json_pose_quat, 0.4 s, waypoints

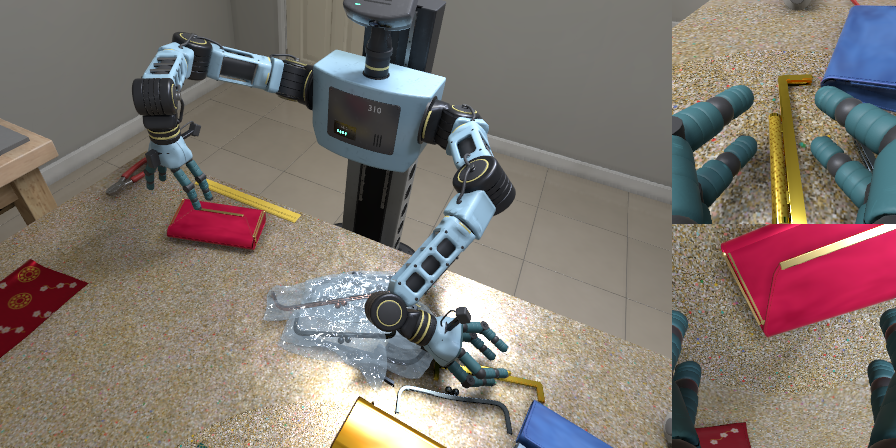R 529 -248 124, 0 0 -100, 0 100 0, 112, tips 19 -66 131, 19 66 131, -19 66 131, -19 -66 131. L 543 477 37, -19 93 -31, 98 20 1, 36, tips 19 26 131, 19 -26 131, -19 -26 131, -19 26 131. Camera 1048 374 738, -67 -30 -68, -46 89 5
{"right": {"position": [0.529, -0.248, 0.124], "rotation": [0.001, 0.000, -1.000, 0.000], "gripper": 0.112, "thumb": [0.019, -0.066, 0.131], "index": [0.019, 0.066, 0.131], "middle": [-0.019, 0.066, 0.131], "ring": [-0.019, -0.066, 0.131]}, "left": {"position": [0.543, 0.477, 0.037], "rotation": [0.455, -0.510, -0.628, -0.373], "gripper": 0.036, "thumb": [0.019, 0.026, 0.131], "index": [0.019, -0.026, 0.131], "middle": [-0.019, -0.026, 0.131], "ring": [-0.019, 0.026, 0.131]}}

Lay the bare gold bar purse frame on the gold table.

{"right": {"position": [0.528, -0.248, 0.124]}, "left": {"position": [0.543, 0.477, 0.021], "rotation": [0.454, -0.510, -0.628, -0.373]}}
